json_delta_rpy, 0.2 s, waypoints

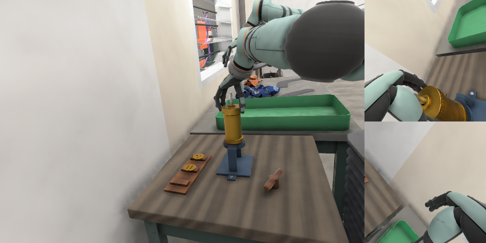R 540 -278 294, 0 0 -100, 100 0 0, 81, tips 13 -10 103, 18 89 104, 3 90 105. L 541 19 195, 0 1 -100, -81 58 1, 62, tips 13 -2 104, 18 -77 105, 3 -76 105. Camera 459 694 391, 32 -89 -31, -95 -29 -14

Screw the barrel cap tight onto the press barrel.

{"right": {"position": {"x": 0.1, "y": -0.5, "z": -0.2}, "rotation": {"roll": 0.0, "pitch": -0.1, "yaw": 0.0}}, "left": {"position": {"x": 1.2, "y": -0.7, "z": 0.5}, "rotation": {"roll": -0.2, "pitch": -0.3, "yaw": 48.0}, "thumb": {"thumb_x": 0.0, "thumb_y": -0.6, "thumb_z": 0.0}, "index": {"index_x": 0.9, "index_y": 0.1, "index_z": 0.0}}}
